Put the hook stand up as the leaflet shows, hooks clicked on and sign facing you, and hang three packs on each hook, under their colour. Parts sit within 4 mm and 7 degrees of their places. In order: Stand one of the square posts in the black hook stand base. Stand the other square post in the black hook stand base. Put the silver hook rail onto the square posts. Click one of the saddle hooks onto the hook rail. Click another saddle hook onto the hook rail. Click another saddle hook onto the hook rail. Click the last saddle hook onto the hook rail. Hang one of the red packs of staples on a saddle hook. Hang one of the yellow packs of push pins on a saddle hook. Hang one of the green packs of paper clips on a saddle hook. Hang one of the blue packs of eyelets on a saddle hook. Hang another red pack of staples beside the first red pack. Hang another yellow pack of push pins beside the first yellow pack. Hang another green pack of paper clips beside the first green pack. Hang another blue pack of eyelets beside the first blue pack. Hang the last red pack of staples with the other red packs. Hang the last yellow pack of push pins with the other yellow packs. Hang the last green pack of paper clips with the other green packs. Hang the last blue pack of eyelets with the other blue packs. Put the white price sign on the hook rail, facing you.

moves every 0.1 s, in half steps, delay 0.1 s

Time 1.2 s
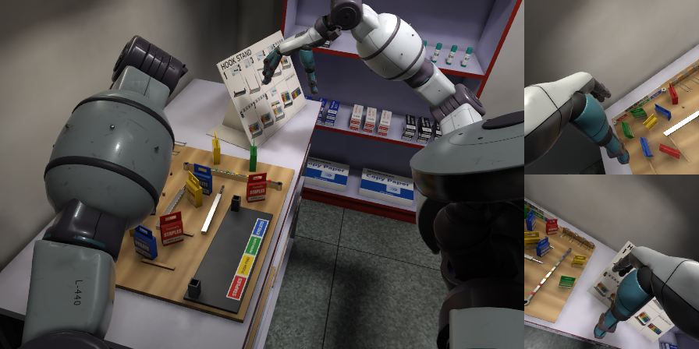C536 R533621528500600501406499535119t521486652i530630654m506630655e654628515 L438620416500600500594500466119t522514652i530370654m506370654e463603297

B480460511
B480459511
B480460511
B479460510
B480462510
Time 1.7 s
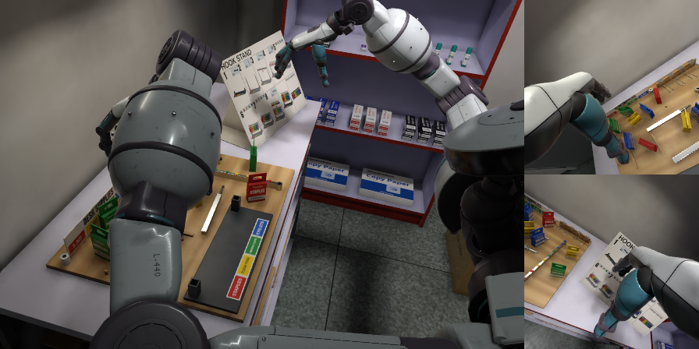C536 R542621540500600501405499531119t521486652i530630654m506630655e664628531 L452620424500600500595500470119t522514652i530370654m506370654e481603307

B482464510
B483467509
B485470508
B487474507
B489478506
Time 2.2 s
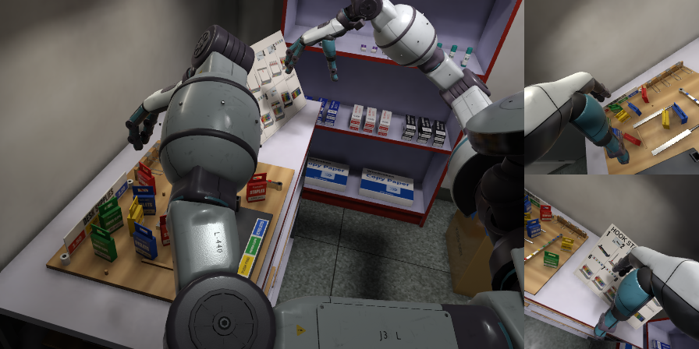C536 R551621551500600501404499528119t521486652i530630654m506630655e672628546 L464620432500600500596500473119t522514652i530370654m506370654e497603316

B491483505
B493488503
B496493502
hold
hold
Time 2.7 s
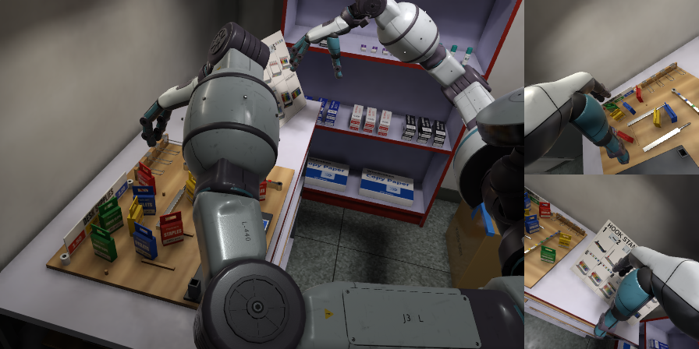C536 R554621556499600501404499527119t521486652i530630654m506630655e675628553 L469620436500600500597500474119t522514652i530370654m506370654e504603320

hold
hold
hold
hold
R500502500 L500502500
